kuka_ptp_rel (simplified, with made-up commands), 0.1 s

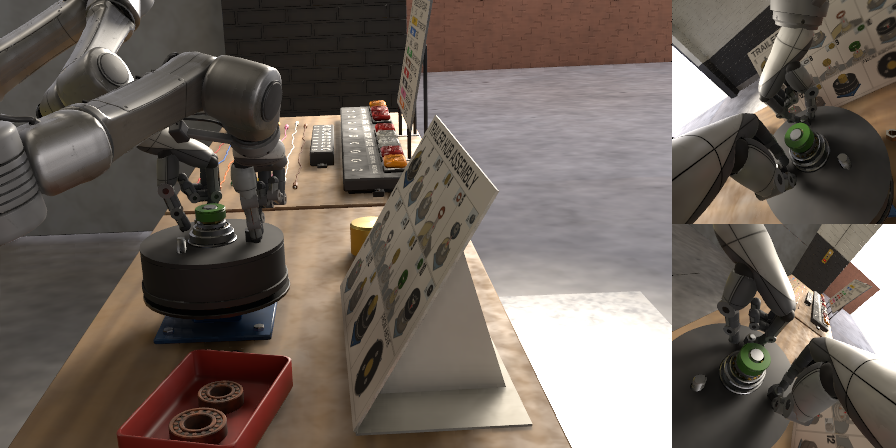R joints 90 45 -66 92 111 -63 -23, 657 -1 136, 1 0 -100, 4 100 0, 3, tips 16 37 134, 17 63 135, 7 48 68, -11 47 60. L joints 116 48 -99 131 74 -82 126, 563 41 140, 1 -1 -100, -95 -31 -1, 4, tips 16 -37 134, 16 -68 136, 7 -47 80, -11 -43 71. Torso joints 544. Base. Camera 790 -1103 487, -2 95 -30, 100 1 -4

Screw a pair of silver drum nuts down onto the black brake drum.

R: PTP_REL {A1 0.03, A2 0.03, A3 -0.07, A4 0.41, A5 -0.14, A6 0.19, A7 0.39}
R: GRIP(0.0)
R: SET_thumb({thumb_x -0.7, thumb_y -5.7, thumb_z 3.0})
R: SET_index({index_x -0.7, index_y 2.9, index_z 1.2})
L: PTP_REL {A1 -0.06, A2 0.24, A3 -0.13, A4 0.03, A5 0.16, A6 -0.14, A7 -0.10}
L: GRIP(6.9)
L: SET_thumb({thumb_x -0.6, thumb_y 1.4, thumb_z 0.0})
